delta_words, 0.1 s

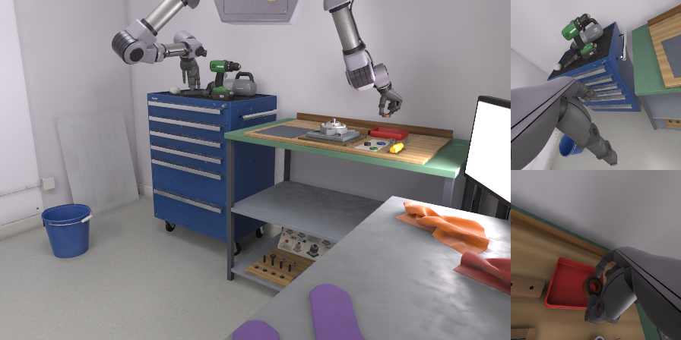R 614 287 1857, -1 100 0, 85 1 53, 20, tips 15 22 109, 23 69 109, 5 45 63, -12 43 55, -28 40 51. L -273 166 1852, 0 100 0, -3 0 -100, 96, tips 15 12 123, 26 -105 124, 5 -106 125, -16 -106 122, -40 -102 103. Base. Camera 1243, 0 29 96, 100 -1 0

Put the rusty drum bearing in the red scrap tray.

R right 42 down 19 away 7 cw 4 close 15t502514495i499486494m500500500r500500500l500500500 L right 0t500500500
